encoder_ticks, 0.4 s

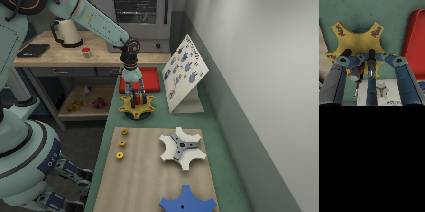R joints -36 31 98 -4 47 -25, 418 300 96, 0 -1 -100, 45 89 -1, 15, tips 0 -16 146, 13 8 146, -13 7 146. Torso joints 315. Base. Camera 539 -347 631, 2 72 -70, 100 0 3
1642,2404,3166,1998,2582,1767,15,0,-16,146,13,8,146,-13,7,146,315,0,0,2048

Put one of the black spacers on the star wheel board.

1642,2396,3163,1999,2593,1766,0,0,-7,142,1,1,139,-1,0,139,315,0,0,2048
